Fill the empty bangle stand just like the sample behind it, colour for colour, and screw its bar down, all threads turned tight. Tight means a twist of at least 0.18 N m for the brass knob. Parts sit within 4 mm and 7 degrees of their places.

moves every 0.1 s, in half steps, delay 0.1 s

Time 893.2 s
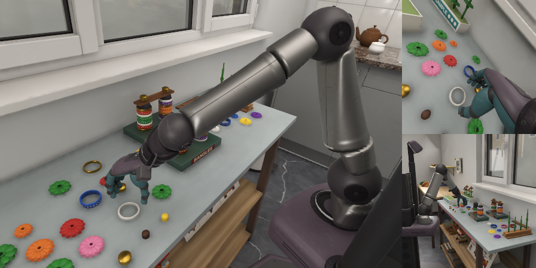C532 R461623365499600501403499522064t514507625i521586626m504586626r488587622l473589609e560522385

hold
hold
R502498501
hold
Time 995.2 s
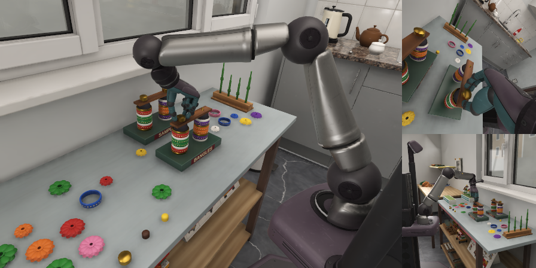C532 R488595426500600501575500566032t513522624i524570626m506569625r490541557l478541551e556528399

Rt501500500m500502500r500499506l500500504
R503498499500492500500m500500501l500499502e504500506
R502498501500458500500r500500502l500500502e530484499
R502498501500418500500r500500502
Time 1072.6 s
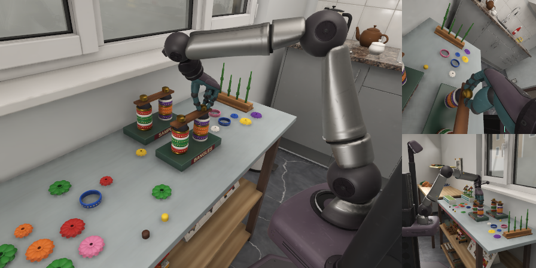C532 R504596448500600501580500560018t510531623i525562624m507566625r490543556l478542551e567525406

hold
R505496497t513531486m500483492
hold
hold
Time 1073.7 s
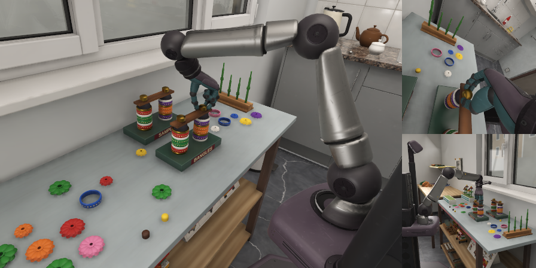C532 R504596448500600501587500549024t518527624i524564624m507568625r490543556l478542551e564527407

Rt497496500i499506501r500498505l500498504
R502500501500490500500i499501500r500497505l501498506
R502498501500452500500r500498503
R503498499500410500500i500499500r500499503l501499504
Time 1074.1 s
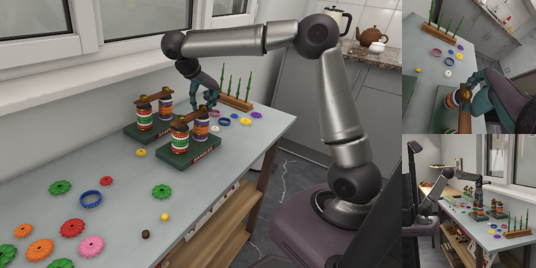C532 R504596448500600501587500550037t515521624i524573625m507572625r490540561l478540555e565527407

R504496499500380500500e591450454
R505498497500378500500t500501500i500499500r500501503
R506498496501414498500t501509499i500496499m500495499r500501501l500501500
R506498494t500504500i500497500m500497500r500501501
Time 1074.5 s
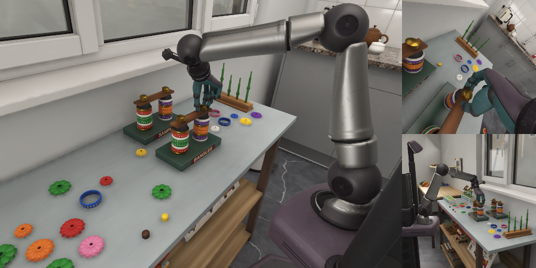C532 R504596448500600500544500590036t515521624i523572625m507572625r490539565l479539559e577520400

R504498495t501509498i500495499m500495498r500501499
Rt501519495i499489498m499490497r500500497l500500498
Rt500504500i500498500m500497500r499500500l500499500
Rt501512497i499495499m500495499r500500499l500500499
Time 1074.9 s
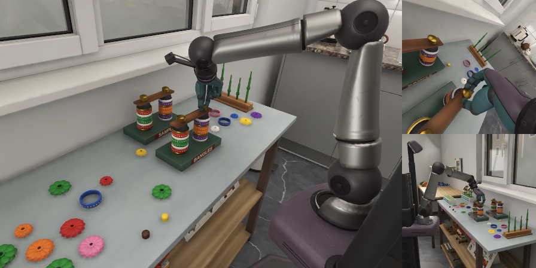C532 R505595447501600500526500597022t516529623i523566624m506566624r490540564l479540559e582518397

Rt502524492i499489497m500489496r500501498l501500498
R504498499499504502500t503528489i498487496m499487495r500500497
R504498499499516502500t503529488i498485495m499485494r500500497l501501498
R503498499500530500500t503529488i498485495r500500497l500500498
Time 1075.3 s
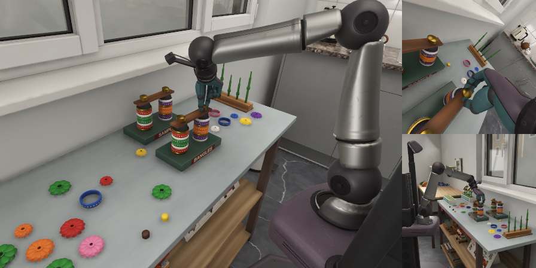C532 R505595447500600500527500596020t515531623i523566625m506565624r490540562l479539556e582517397

R502498501500540500500l500500498
R502498501500544500500r500501497l500500498
R504498501502544501500
R504498499502546501500t508529488m500485494r500501497l500501498
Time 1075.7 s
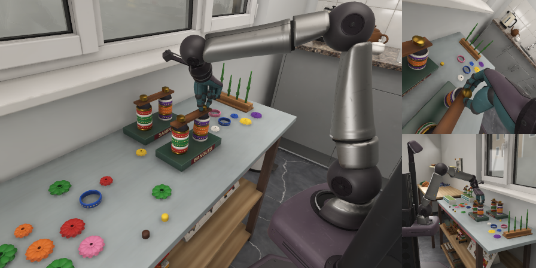C532 R504595447500600500548500588019t511531623i524564624m506565624r490541559l479540554e577519400

R504498499500546500500
R504498499500546500500
R504498499500546500500t512529488m499483493r500501499l500501499e466522525
R504498499500546500500
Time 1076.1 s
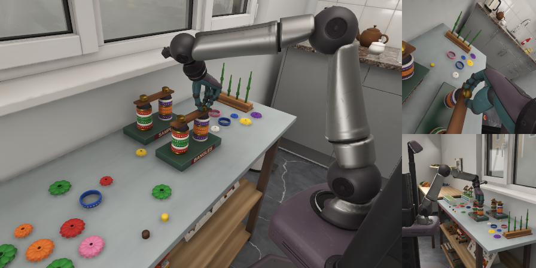C532 R504596448500600501569500572018t509531623i525564624m507565625r490541557l478541552e571522402

R502496501500546500500
R502496501500542500500t515529488r499501499
R501496503500530500500
Rt517529488i497486495
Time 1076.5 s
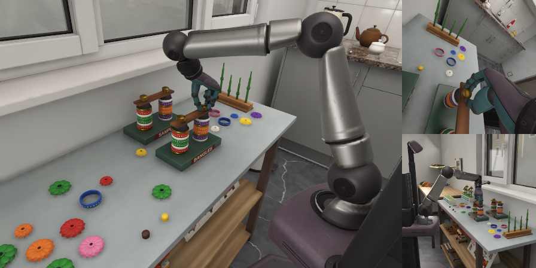C532 R504596447500600500585500552017t508532622i524564624m507564625r490543556l478542551e566526406

hold
Rt519529487
hold
Rt517529488m498485493
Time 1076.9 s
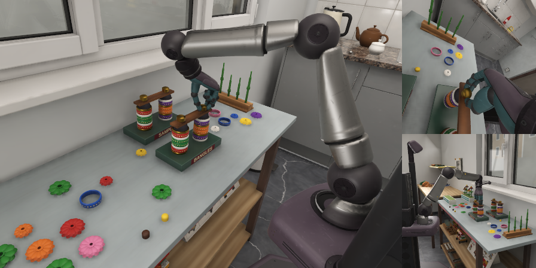C532 R504596447500600500587500549017t508532622i525564624m507564625r490543556l478542551e565527407

Rt510514496i498493498m499493497
Rt499500500i500501500m501500500
Rt500498500i500502500m501502500
R502496501t500496500i500504500m500504500
Rt504488501i500511501m499510500r500498502l500499502
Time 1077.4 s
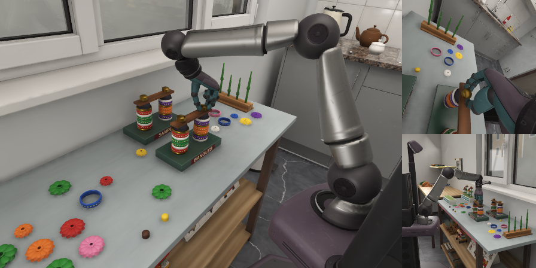C532 R504596448500600500587500549021t506530623i525566625m508566625r490543556l478542551e565527407

Rt507487501m499511500r500499504l501497503
Rt507491501i499505500m499506500r501497505l501498505
Rt504497501i499501500r500499506l501499503
Rl500500502
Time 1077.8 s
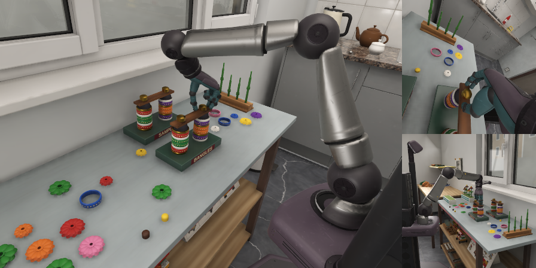C532 R504595448500600500587500548043t513518624i524576625m507577625r490541559l478539554e565527407

Rt501501500r500501503l500500502
R503490499r500500502
R503476499r500500502l501500502
R499462496500496500500r500500502l501500502
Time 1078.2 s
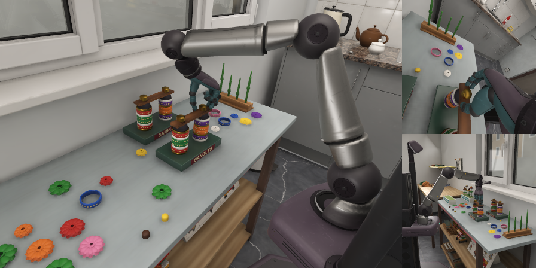C532 R504595448500600500587500549042t515518624i524575625m506576625r490540564l478539557e565527407

R497452491500488500500
R486460478500472500500
R476474465500454500500
R468488451500442500500e520484477
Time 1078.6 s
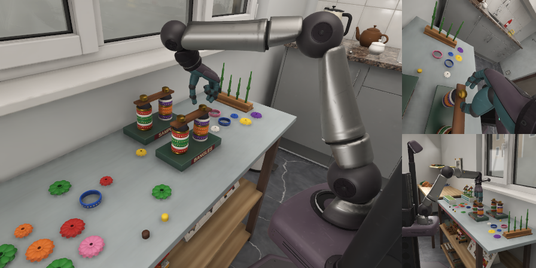C532 R503588446500600500584500554042t515518624i524575625m506576625r490540566l479539559e566525404

R463494446500436500500e522482478
R461496445500432500500e524482479
R463498446500432500500e525482477
R463500446500432500500e524484479
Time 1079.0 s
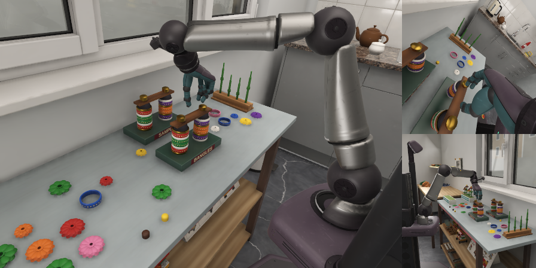C532 R497587438500600500559500581042t515518624i524575625m506576625r490540566l479539559e569522400

R463504446500434500500i500499500
R469514454500444500500t500503500i500498500m500499500
R478530465500458500500t501507499i500496499m500497499r500500498l500500498
R488540479499474502500t500502500i500498500m500499500r500499500l500500501
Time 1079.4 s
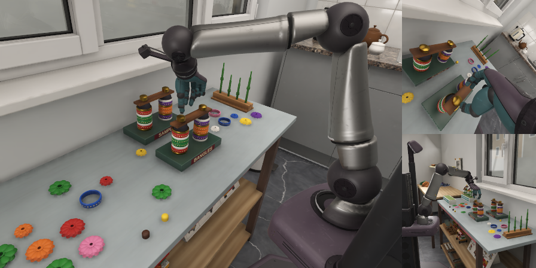C532 R490588429501600500524500597041t515519624i524574625m506576625r490540566l479539559e573520397

R495542490t500498500i500501500l500500501
R499530496r500500501
R503516499
hold
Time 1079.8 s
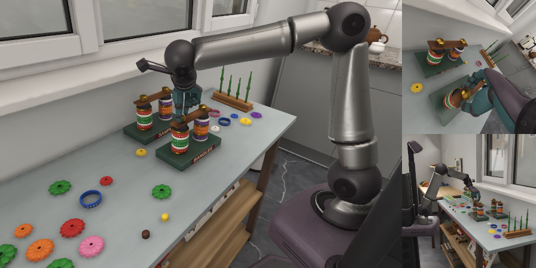C532 R488595426500600500512500599039t515520624i524574625m506575625r490540566l479539560e573520397

hold
hold
Rt500505500i500495500m500496500
R505498497t500510500i500489500m500490500
Rt500511500i500488500m500489500
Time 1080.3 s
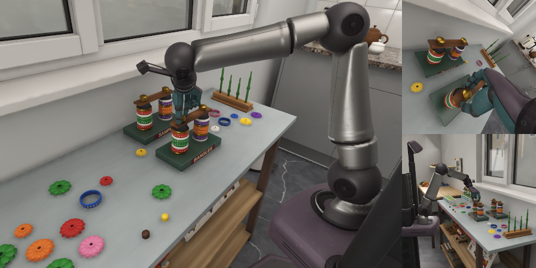C532 R488595426500600500512500599039t515520624i524573625m506574625r490540566l479539560e573520397

Rt500510500i500490500m500489500
Rt500499500i500499500m500495500
Rt500504499i499496499m500498499
Rt502518494i498490496m499493496r500500498l500500498
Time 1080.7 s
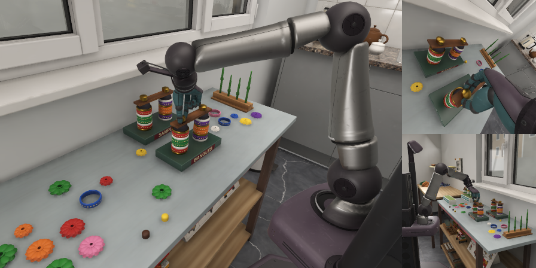C532 R488595426500600500513500599023t515526625i524565626m506564626r490540566l479539560e573520397

Rt503530489i497484494m499488494r500500497l501500497
Rt504532487i497482493m499486493
R502496501502502501500m500486494r500500497l501501497
R502496501502514501500i498482494r500500497
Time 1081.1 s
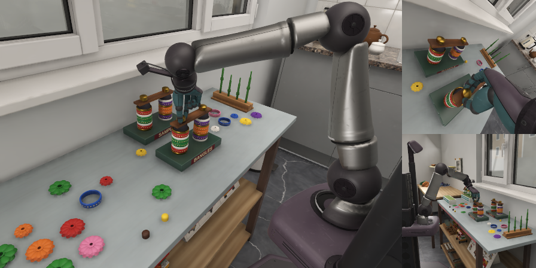C532 R488596426500600500512500599018t514530624i523564625m506563624r490540563l479539557e573520397

R502496501500530500500l500500498
R502496501500542500500r500500497l500500498
R502496501500548500500
R502498501500548500500t507531487m498485493r500501497l500501498e457524515
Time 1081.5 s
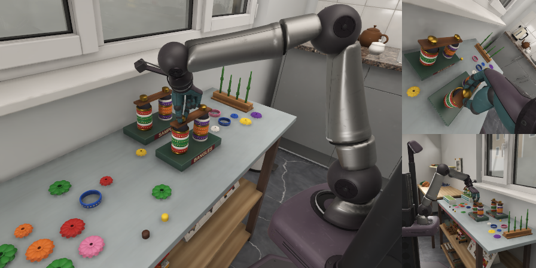C532 R488596426500600500529500596018t512529624i525562625m507563625r490540560l479540554e570521398

R503498499500548500500
R503496499500548500500
R504496501500548500500t511531487r499501498l500501498
R504496501500548500500
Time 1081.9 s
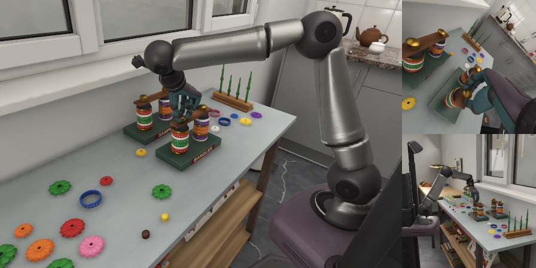C532 R488596426500600500555500584016t508531623i526561625m505563625r490541558l479541553e562525400

R504496499500546500500t515530488r500501499
R504496499500534500500t516529488r500502499
hold
Rt518528489
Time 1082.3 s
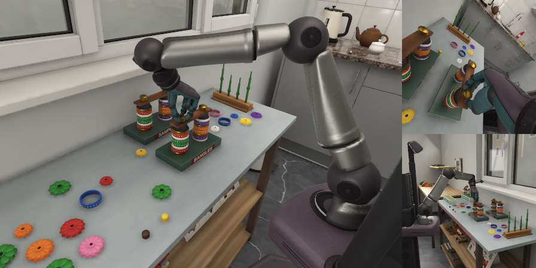C532 R488596426500600501573500568016t507531623i526560625m505563625r490542556l478541551e557528401

Ri495487494
Rt518527489m501486494
Ri495487495m501487494
Rt507515496i498493498m500493497
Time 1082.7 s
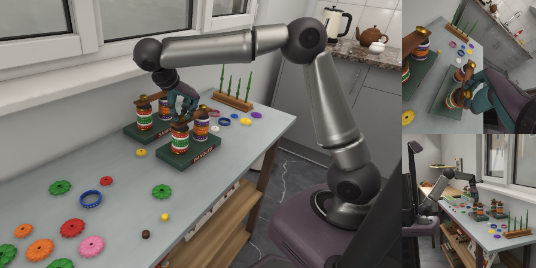C532 R488596426500600501574500568017t513529624i525561625m506563625r490543556l478542551e556529401

Rt498500500i501499500m499500500
Rt498498500i501501500m499502500
Rt498496500i500504500m499504500
Rt500491500i501512500m500510500r500499502l500499501
Rt502489500i499515500m501512500r500497503l501497503
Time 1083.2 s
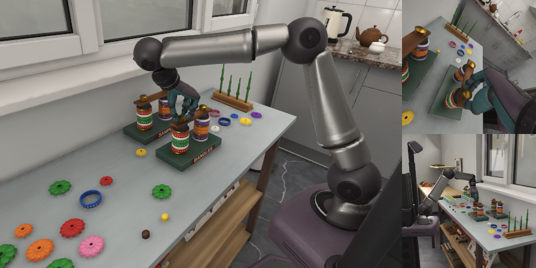C532 R488596426500600501574500567023t511526624i526563625m505566625r490543556l478542551e556529401

Rt503493500i498511500m501507500r500498506l501498505
Rt503498500i498504500m501502500r500499504
Rl500500502
Ri499499500r500500502l500500502
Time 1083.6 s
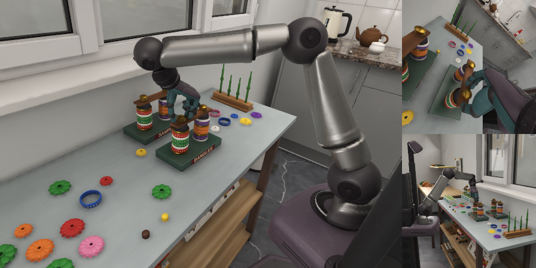C532 R488595426500600500574500567044t513517624i525577625m506576625r490541561l479539555e556529401

R502492501t501500500i499500500m500501500
R503480499r500500502
R505456497t501497500i500503500m500503500r500500502l500500502
R508430496500496500500r500500502
R518414489500488500500t500495500i500504500m500504500r500500502
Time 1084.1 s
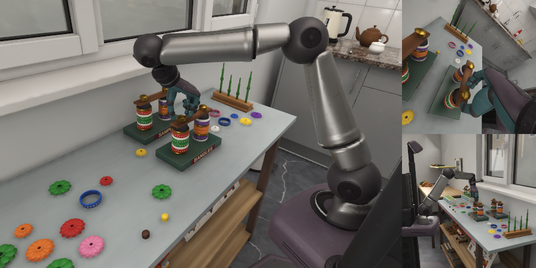C532 R488593426500600500574500567044t515517624i524576625m506577625r490541563l478539558e557528400

R532412479500478500500i500503500r500500502l501500501
R547422467500468500500t500496500i500504500m500504500
R554436463500462500500
R557448462500458500500t500497500i500503500m500503500
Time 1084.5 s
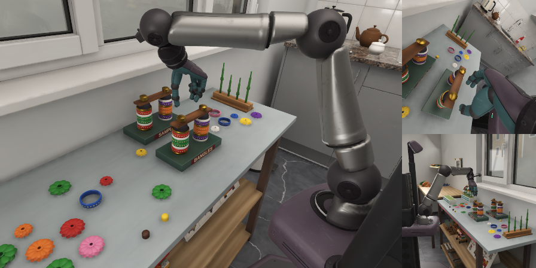C532 R492578423500600500566500575053t515513624i524581625m506581625r490541566l479539559e564523395

R557456462500458500500
R550462464500464500500m500502500
R539472473500472500500i500501500
R525482483500482500500
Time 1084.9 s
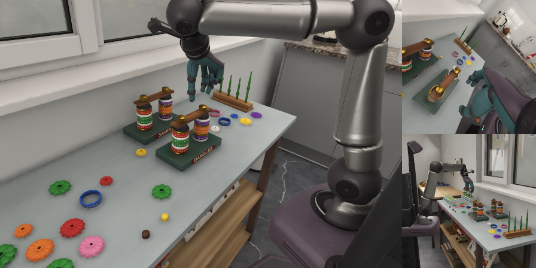C532 R501570416500600500546500589058t515510624i524584625m506584625r490541566l479539559e579515386

R515490492
hold
hold
hold
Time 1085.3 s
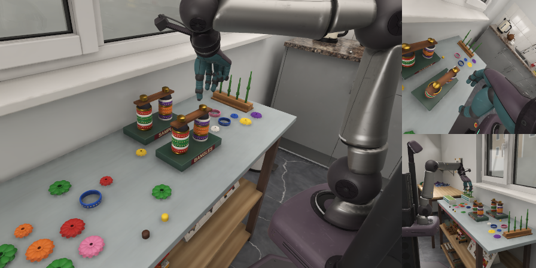C532 R504568414500600500539500592059t515510624i524584625m506584625r490541566l479539559e585514383

hold
hold
hold
hold
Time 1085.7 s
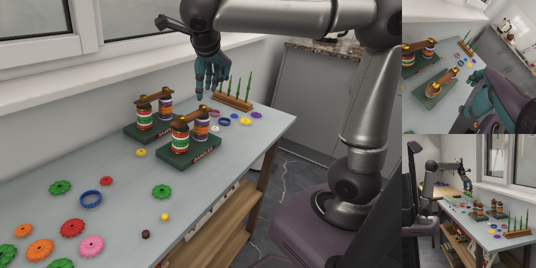C532 R504568414500600500539500592059t515510624i524584625m506584625r490541566l479539559e585514383

hold
hold
hold
hold
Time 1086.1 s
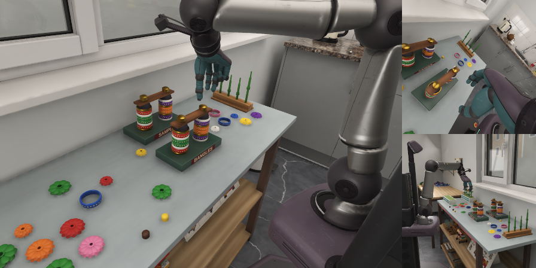C532 R504568414500600500539500592059t515510624i524584625m506584625r490541566l479539559e585514383

done
